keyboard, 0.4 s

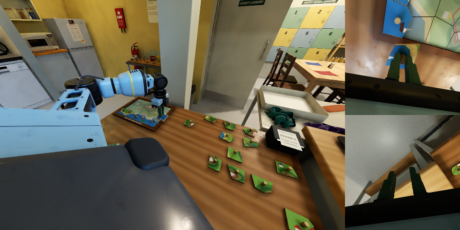R 427 272 -237, 0 100 0, -56 0 83, 30. L -67 425 557, 0 100 -1, 43 1 90, 11. Base. Head 56 38. Camera 513, 0 61 79, 100 0 0

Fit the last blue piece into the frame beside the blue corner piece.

L> a35 f29 w41 x11
